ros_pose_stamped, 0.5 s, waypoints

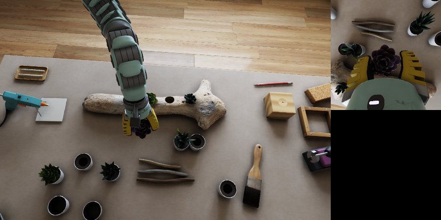R 484 476 158, 20 37 -91, 88 -48 -1, 57. Camera 613 691 812, -31 -29 -90, -74 67 4
pose: {position: {x: 0.4835, y: 0.4759, z: 0.1580}, orientation: {x: -0.841, y: -0.497, z: -0.183, w: 0.112}}
gripper: {position: 0.0565}

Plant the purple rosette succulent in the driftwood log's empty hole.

pose: {position: {x: 0.4032, y: 0.4525, z: 0.1504}, orientation: {x: -0.662, y: -0.718, z: -0.144, w: 0.158}}
gripper: {position: 0.0530}
